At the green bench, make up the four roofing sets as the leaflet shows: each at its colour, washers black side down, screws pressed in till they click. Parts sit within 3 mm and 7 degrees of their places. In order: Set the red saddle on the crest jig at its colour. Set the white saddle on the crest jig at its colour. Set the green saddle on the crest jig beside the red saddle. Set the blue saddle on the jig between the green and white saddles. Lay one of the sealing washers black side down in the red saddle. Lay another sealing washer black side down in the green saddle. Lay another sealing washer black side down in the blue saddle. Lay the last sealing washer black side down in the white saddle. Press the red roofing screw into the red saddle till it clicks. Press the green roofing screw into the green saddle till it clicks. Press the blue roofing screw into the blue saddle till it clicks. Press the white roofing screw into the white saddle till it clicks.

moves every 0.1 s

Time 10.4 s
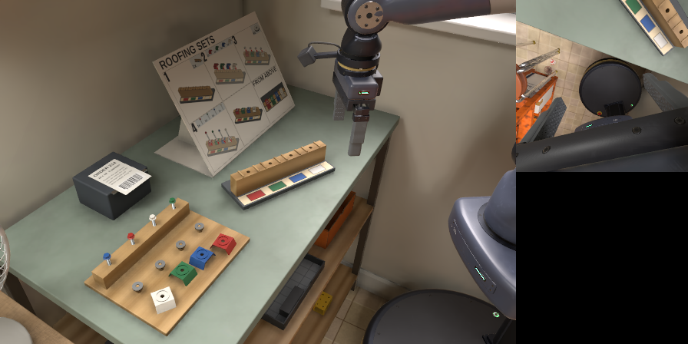C538 R546615424500600501492499600110e627533418

hold
B505500500
B518500500
B533501500
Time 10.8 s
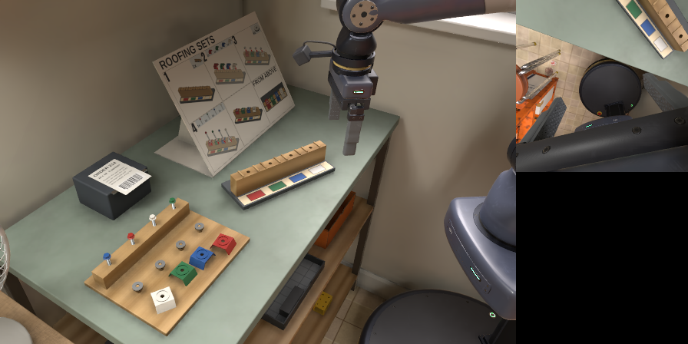C538 R541614424500600501492499600110e624533418

R497501500 B545501500
R498501500 B551501501
B549501501
B540501500
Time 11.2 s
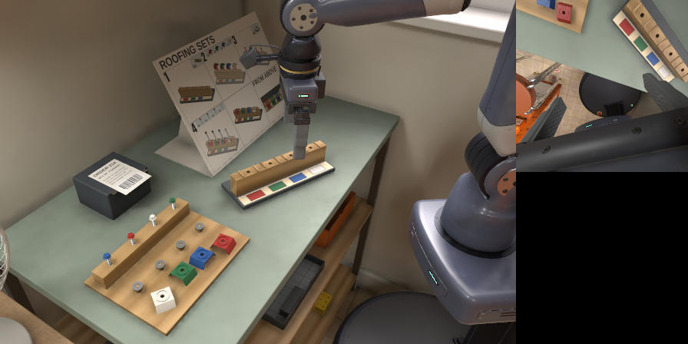C538 R519615421501600501492499600110e603533415

B526501500
hold
hold
hold
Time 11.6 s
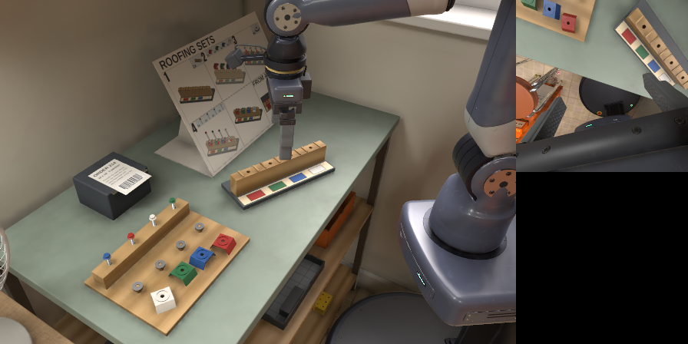C538 R516614420500600501492499600110e597533415

hold
hold
hold
hold
R495509495500503500460
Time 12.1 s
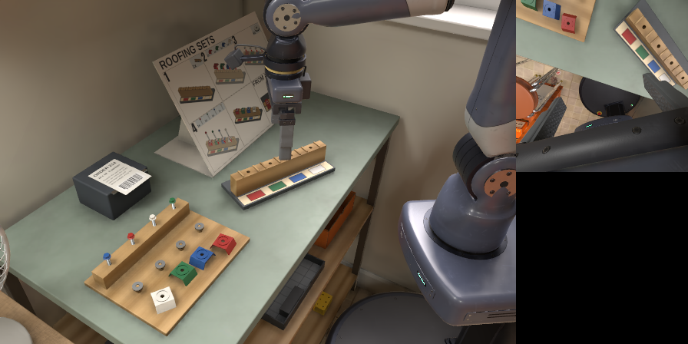C538 R515615420500600501492499600110e596533415

R488520490500507500460
R483529485500510500460
R480533483500512500460
R479536482499513500460
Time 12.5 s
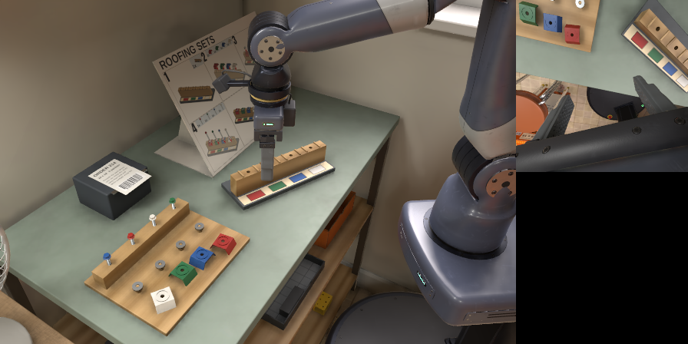C538 R508626414501600501506499600081e586536414

R479537482499514501463
R480537482500513501500
R480538483500513500500
R482539484499513500500
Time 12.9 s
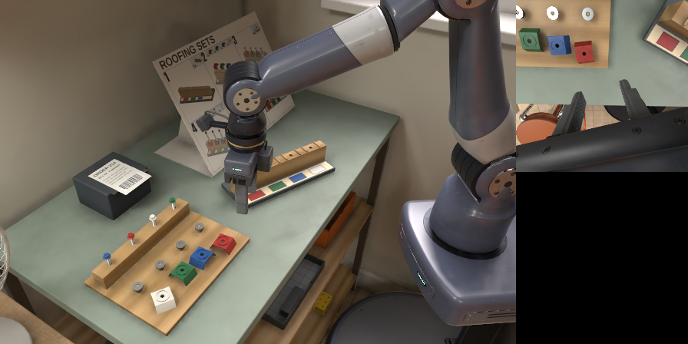C538 R498644406501600501527499596045e571542411

R485537487499512501500
R490531491500509501500
R495524495500506501500
R498513499500503501500
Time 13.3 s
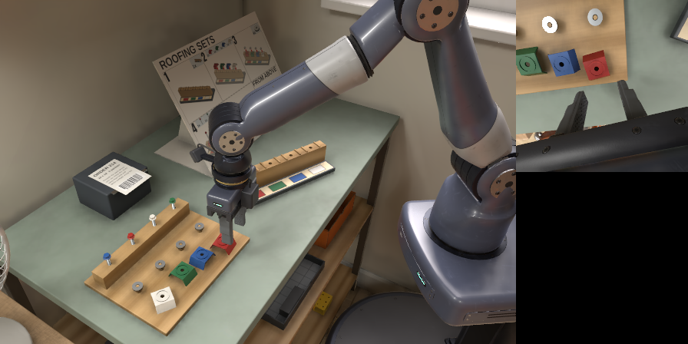C538 R493658402500600500540500592044e561548408

hold
hold
R501499500
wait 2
R502499501
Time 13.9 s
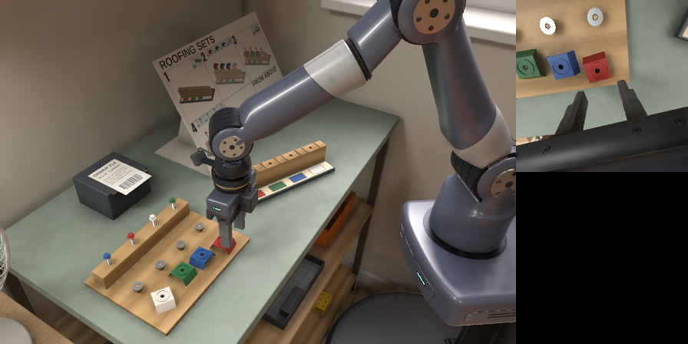C538 R493659402500600500541500591044e561549408

hold
hold
hold
R501509500
R501518499
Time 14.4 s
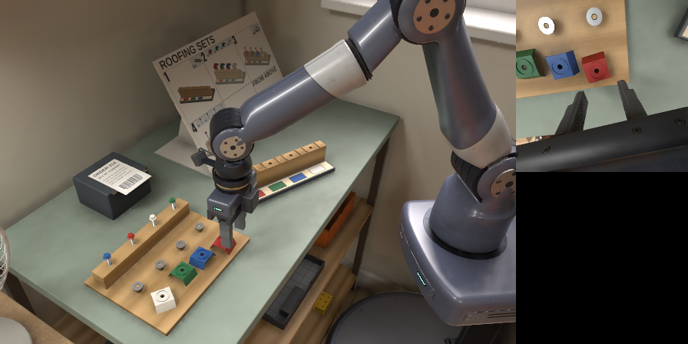C538 R494660402500600500541500591044e560549408

R501519499
R501514500
R501508501
R501504501
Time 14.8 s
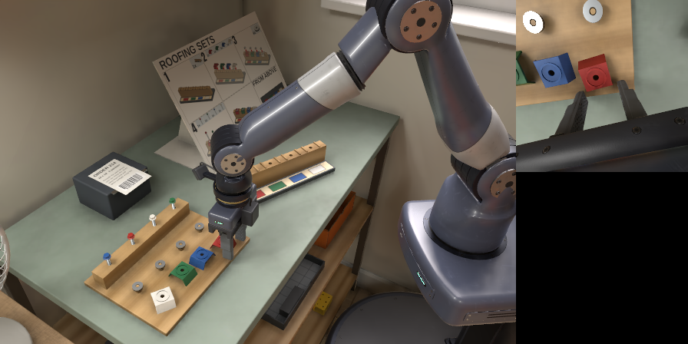C538 R494667402500600500541500591044e557552408

hold
hold
R500499500500500500485
hold
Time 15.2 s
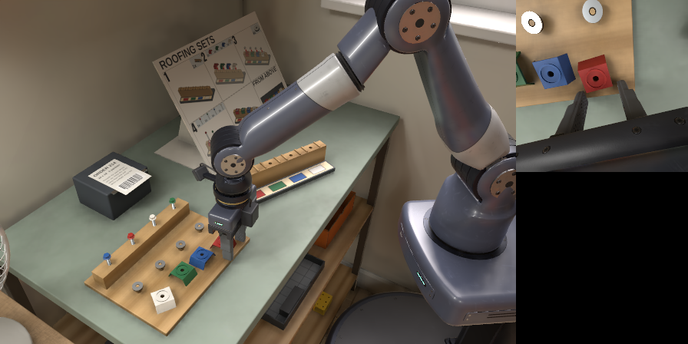C538 R494668402500600500541500591039e556552407

hold
hold
hold
hold
R502486502500503500495
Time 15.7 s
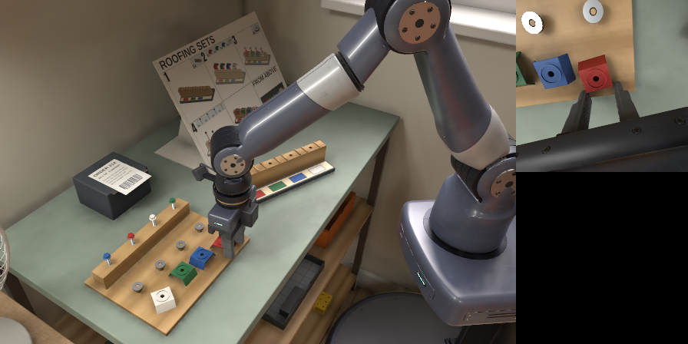C538 R494667402500600500541500591033e556552407

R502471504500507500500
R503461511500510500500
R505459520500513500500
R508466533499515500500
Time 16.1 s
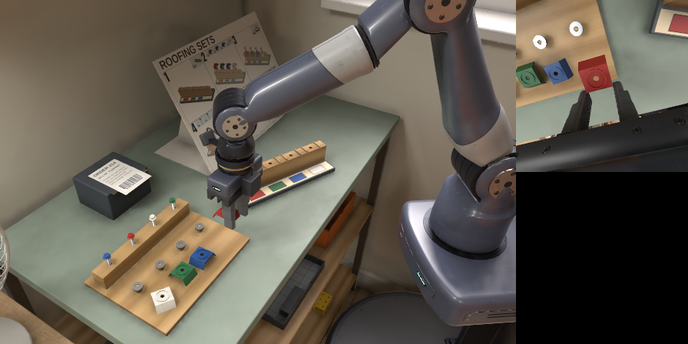C538 R495651408500600500556500583033e565546410

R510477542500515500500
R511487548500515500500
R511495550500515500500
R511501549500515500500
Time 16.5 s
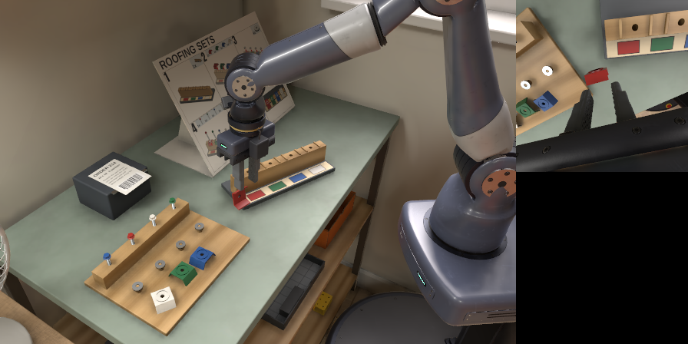C538 R500646429500600499574501567028e571542418

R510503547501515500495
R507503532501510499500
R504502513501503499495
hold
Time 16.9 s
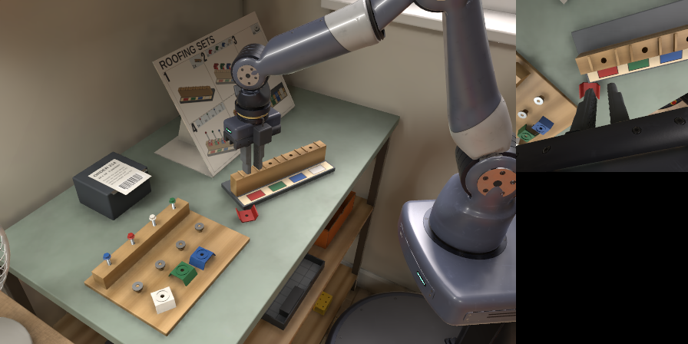C538 R503647440500600500581500559018e572542423

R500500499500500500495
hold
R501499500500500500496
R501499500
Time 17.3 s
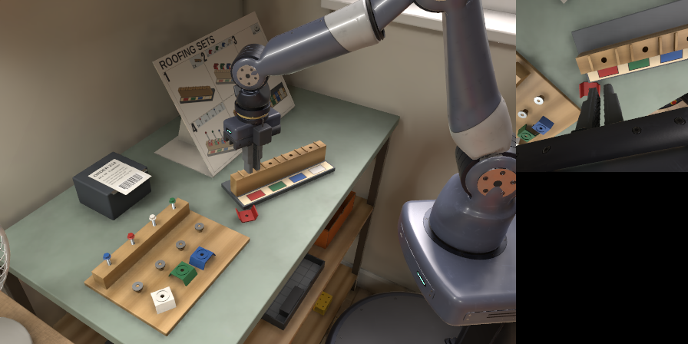C538 R503647440500600500581500558009e571543423

R500500500500500500497
hold
R501500500500500500497
R500497498503502502540
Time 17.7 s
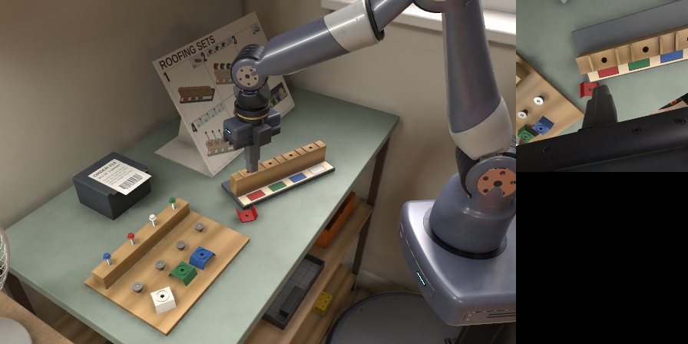C538 R502647440500600500581500558000e571543423

R499492494508504506540
R498490489511506508540
R498493485513507508540
R497497484513507508533
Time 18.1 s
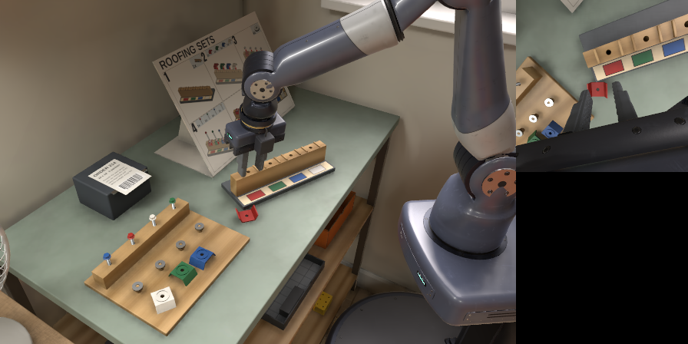C538 R501644436491598516586499551031e576540418

R497501485513506508500
R498505487513506507500
R499510489514507507500
R499513493514507507500
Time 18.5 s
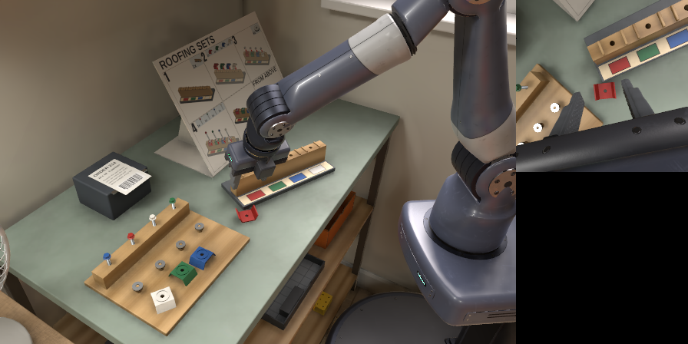C538 R500648429483590540591499541055e576540411

R499515496514507507500
R500517499514507506500
R500517500514506506500
R500516501513506505500
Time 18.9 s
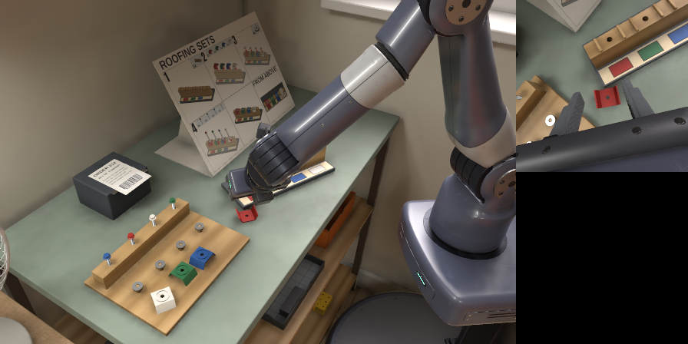C538 R499655428480578560594500533055e568545405

R500516502512506504500
R500512502508504503500
hold
R501500501
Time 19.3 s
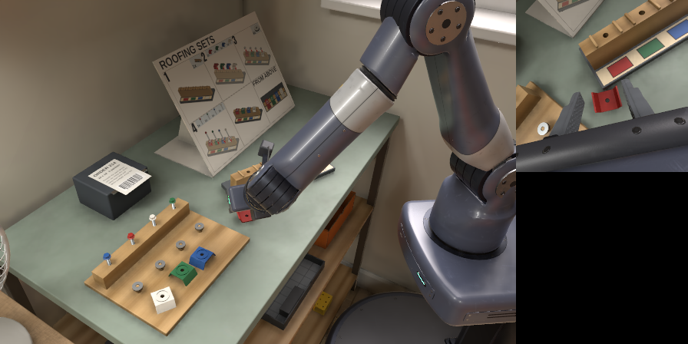C538 R499659429480571568596500528055e561550400

hold
hold
R501509501
R500518501
R500519501
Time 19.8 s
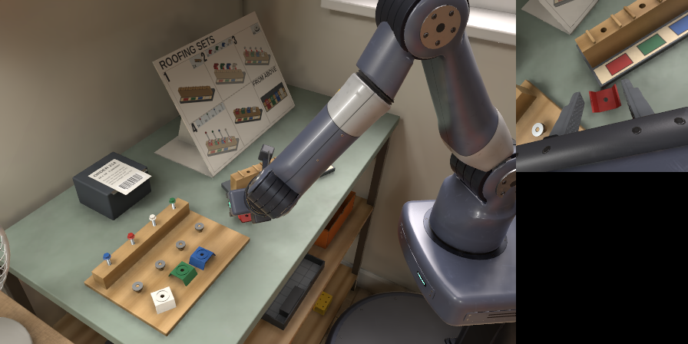C538 R499663429480571568596500528055e558552400

R501514500
R501508500
R500504500
hold
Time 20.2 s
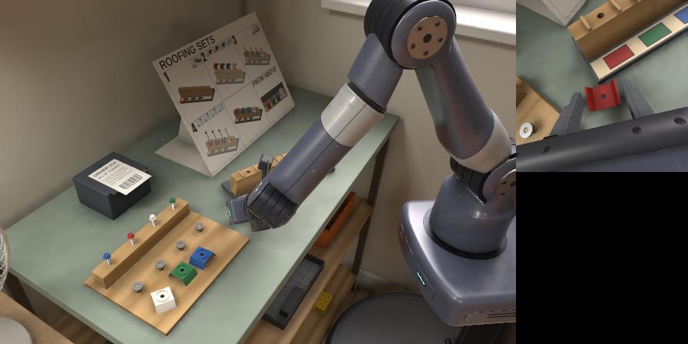C538 R499667429480571568596500528055e555554399

hold
R501499501500500500485
hold
hold
